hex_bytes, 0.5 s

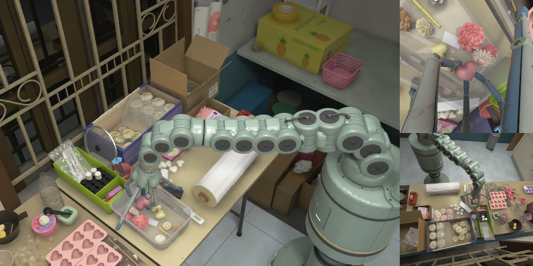R -177 1204 880, -17 99 3, -66 -13 74, 42, tips 0 -27 192, 136 -44 168, 15 21 191, -17 23 191, -133 -43 170. Camera 1977, 1 70 71, 100 -2 0

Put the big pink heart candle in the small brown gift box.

81981B73681B86E813DA980080E7FA75683C88580080080080080080085481B844
